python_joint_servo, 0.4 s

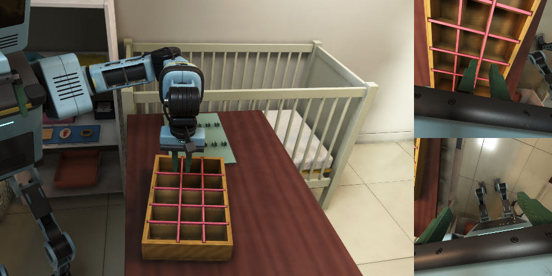R joints 152 5 -67 84 121 -115 93, 365 21 404, 0 0 -100, 0 -100 0, 110. L joints -34 116 76 99 -78 97 -5, 496 393 183, -1 1 -100, -64 -77 0, 22. Torso joints 354. Base. Camera 1026 -36 772, -58 57 -58, 66 75 7
right.servo_j([2.648, 0.080, -1.164, 1.464, 2.116, -2.014, 1.625])
right.gripper.move(0.110)
left.servo_j([-0.595, 2.019, 1.318, 1.736, -1.366, 1.697, -0.091])
left.gripper.move(0.022)
torso.move(0.354)
base.move(0.000, 0.000, 0.000)

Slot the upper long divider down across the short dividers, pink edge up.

finish()
